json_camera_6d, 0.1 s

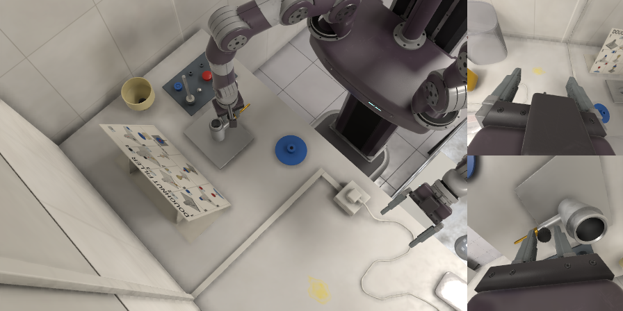R -13 -140 1551, 6 32 95, -92 38 -7, 36. L 428 183 1140, -66 66 36, -59 -75 29, 94. Base. Camera 1506, -4 -32 -95
{"right": {"position": [-0.013, -0.140, 1.551], "rotation": [0.384, 0.868, -0.315, -0.921, 0.382, -0.072], "gripper": 0.036}, "left": {"position": [0.428, 0.183, 1.140], "rotation": [-0.460, 0.026, -0.887, -0.593, -0.753, 0.285], "gripper": 0.094}, "base": [0.000, 0.000, 0.000]}

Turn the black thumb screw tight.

{"right": {"position": [-0.013, -0.141, 1.551], "rotation": [0.475, 0.825, -0.307, -0.878, 0.465, -0.109], "gripper": 0.036}, "left": {"position": [0.429, 0.183, 1.140], "rotation": [-0.461, 0.025, -0.887, -0.593, -0.753, 0.287], "gripper": 0.094}, "base": [0.000, 0.000, 0.000]}
